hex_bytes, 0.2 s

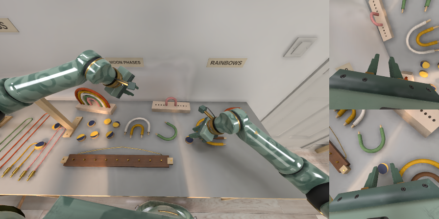R 143 480 281, -43 86 29, 56 0 83, 34. L -146 320 412, 27 80 53, -59 58 -57, 28. Base. Camera 552, 0 74 67, 100 0 0

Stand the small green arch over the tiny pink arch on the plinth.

800800800800800800B1A800800800800800800BEB7E0A5C818
